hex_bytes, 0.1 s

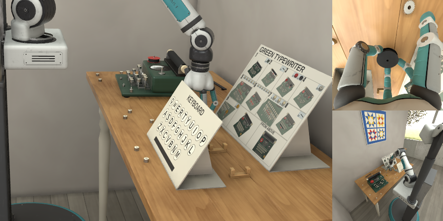R 136 543 1556, 0 100 0, 82 0 -57, 49, tips 0 -31 146, 98 -32 141, 19 27 146, -19 27 146, -100 -33 140. Base. Camera 580, 2 33 94, 100 -7 0

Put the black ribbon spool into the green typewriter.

8AC72875C7FC801702C908008008007DF8078157F780C800800800800800800800800800800
